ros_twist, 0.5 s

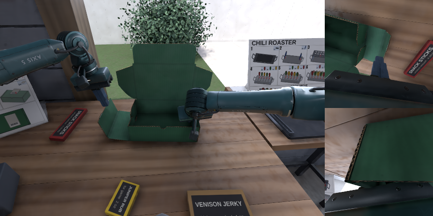R 583 -125 28, 56 -14 -81, -1 98 -18, 25. L 567 204 122, 6 -18 -98, 1 98 -18, 0. Base. Camera 113 0 447, 79 0 -61, 0 -100 0

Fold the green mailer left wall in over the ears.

right_twist: {linear: {x: 0.000, y: 0.000, z: 0.000}, angular: {x: 0.00, y: 0.00, z: 0.00}}
right_gripper: {position: 0.024}
left_twist: {linear: {x: 0.008, y: 0.042, z: -0.131}, angular: {x: -0.56, y: 0.11, z: -0.04}}
left_gripper: {position: 0.000}
cmd_vel: {linear: {x: 0.000, y: 0.000}, angular: {z: 0.000}}
